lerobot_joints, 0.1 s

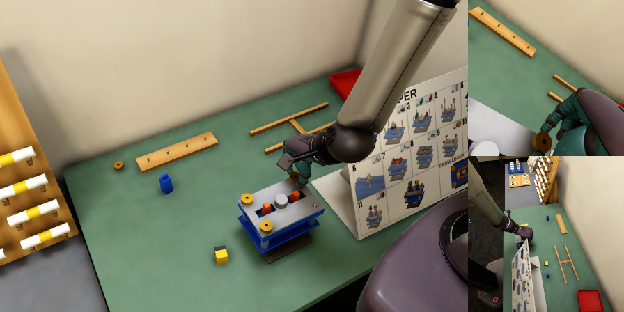R joints 27 50 24 134 26 -43 -28, 429 -31 128, 0 0 -100, 96 -27 0, 15, tips 15 25 124, 15 66 125, 6 44 74, -10 41 66, -21 39 60. Torso joints 826. Camera 64 433 807, 53 -43 -73, -63 -78 0
{"j1.pos": 27.5, "j2.pos": 49.7, "j3.pos": 24.4, "j4.pos": 133.6, "j5.pos": 26.2, "j6.pos": -42.6, "j7.pos": -28.0, "grip.pos": 15, "thumb_x.pos": 15.2, "thumb_y.pos": 25.0, "thumb_z.pos": 124.2, "index_x.pos": 15.2, "index_y.pos": 65.6, "index_z.pos": 125.2, "middle_x.pos": 6.4, "middle_y.pos": 43.6, "middle_z.pos": 73.8, "ring_x.pos": -9.6, "ring_y.pos": 40.6, "ring_z.pos": 66.0, "little_x.pos": -20.9, "little_y.pos": 38.8, "little_z.pos": 59.9, "t1.pos": 826.0}

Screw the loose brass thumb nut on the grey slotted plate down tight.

{"j1.pos": 31.7, "j2.pos": 49.5, "j3.pos": 24.3, "j4.pos": 133.9, "j5.pos": 15.4, "j6.pos": -38.9, "j7.pos": -29.3, "grip.pos": 1, "thumb_x.pos": 16.2, "thumb_y.pos": 38.6, "thumb_z.pos": 120.7, "index_x.pos": 17.2, "index_y.pos": 54.7, "index_z.pos": 121.8, "middle_x.pos": 6.4, "middle_y.pos": 43.7, "middle_z.pos": 72.9, "ring_x.pos": -9.6, "ring_y.pos": 40.6, "ring_z.pos": 64.9, "little_x.pos": -20.9, "little_y.pos": 38.8, "little_z.pos": 58.4, "t1.pos": 826.0}
